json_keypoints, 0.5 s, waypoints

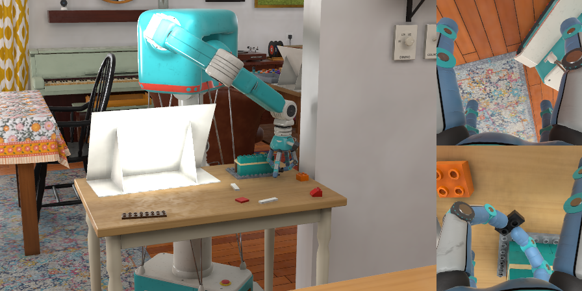R 443 -164 770, 0 -1 -100, -100 -8 0, 10, tips 0 -12 111, 87 0 116, 0 12 111, -80 0 119. L -131 349 475, 7 -3 -100, 97 -22 8, 126, tips 0 73 123, 73 0 123, 0 -73 123, -73 0 123. Base. Camera 1118 -2085 1339, -42 88 -23, 90 43 0
{"right": {"points": [443.0, -162.8, 890.3, 457.9, -162.5, 770.3, 427.6, -164.9, 770.4], "thumb": [0.0, -11.7, 111.3], "index": [86.8, 0.0, 116.3], "middle": [0.0, 12.1, 111.4], "ring": [-79.8, 0.0, 119.5]}, "left": {"points": [-139.6, 352.7, 595.0, -60.1, 332.8, 480.9, -202.2, 365.1, 469.9], "thumb": [0.0, 72.7, 123.1], "index": [72.8, 0.0, 123.1], "middle": [0.0, -72.8, 123.1], "ring": [-72.8, 0.0, 123.1]}, "base": [0.0, 0.0, 0.000]}

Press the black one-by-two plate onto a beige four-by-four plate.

{"right": {"points": [465.9, -195.6, 871.1, 475.4, -195.5, 751.1, 455.5, -197.9, 751.2], "thumb": [0.0, -8.2, 108.9], "index": [87.4, 0.0, 115.9], "middle": [0.0, 6.5, 108.3], "ring": [-79.9, 0.0, 119.3]}, "left": {"points": [-139.6, 352.6, 595.1, -60.3, 332.7, 480.9, -202.3, 365.0, 470.0]}}
